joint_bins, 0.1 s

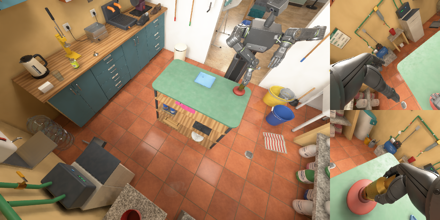R joints 104 14 -123 113 50 -66 112, 476 7 1003, 0 0 -100, 100 6 0, 49, tips 12 8 105, 17 70 105, 3 69 106, -10 64 102, -23 65 92. L joints 131 18 -108 74 -78 71 -134, 590 34 1349, 0 0 -100, -99 17 0, 81, tips 13 10 103, 18 -89 104, 3 -90 105, -11 -90 102, -24 -88 86. Torso joints 818. Base. Camera 1669 -403 2045, -49 -19 -85, -36 93 0

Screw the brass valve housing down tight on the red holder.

134 133 120 125 131 163 93 180 128 128 128 128 127 128 128 128 128 128 130 128 128 130 128 128 128 128 128 128 128 128 255 128 128 128 128 128 128 128 128 128 128 128 128 128 128 128 128 128 128 128
